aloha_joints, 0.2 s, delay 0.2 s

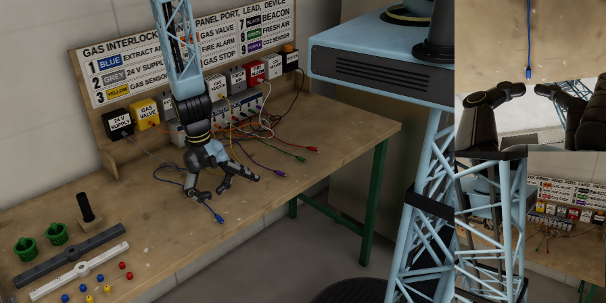R joints -50 66 -11 116 67 13 82, 419 316 88, -11 -5 -99, -24 -97 7, 14, tips 0 -20 158, 30 125 157, 0 17 160, -30 125 157. Torso joints 831. Base. Camera -261 834 757, 65 -55 -53, -69 -72 -9
[-0.876, 1.145, -0.187, 2.022, 1.173, 0.232, 1.435, 0.09, 0.000, -0.020, 0.158, 0.030, 0.125, 0.157, 0.000, 0.017, 0.160, -0.030, 0.125, 0.157, 0.831, 0.000, 0.000, 0.000]

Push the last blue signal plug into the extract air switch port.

[-0.847, 1.187, -0.161, 1.989, 1.180, 0.209, 1.411, 0.09, 0.000, -0.020, 0.158, 0.030, 0.126, 0.157, 0.000, 0.018, 0.160, -0.030, 0.125, 0.157, 0.831, 0.000, 0.000, 0.000]
